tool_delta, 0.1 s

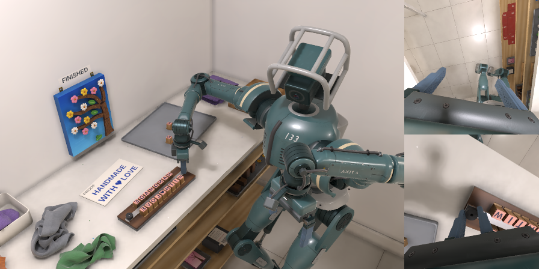R -93 1082 1252, -1 100 0, 4 0 -100, 25. L 202 763 664, 0 100 0, -48 0 88, 110. Base. Camera 1927, -1 59 81, 100 1 0

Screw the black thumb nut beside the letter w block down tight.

R500499500500500556489 L500500500 B500500500
